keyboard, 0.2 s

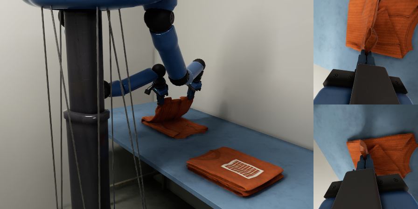R 207 459 1880, -15 93 34, 53 37 -76, 7. L 28 460 1757, 7 88 47, 53 37 -76, 7. Base. Camera 1435, 0 26 97, 100 -1 0

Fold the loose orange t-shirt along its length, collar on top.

R> d11 f16 s14 x1 L> d10 f16 s15 q1 x2
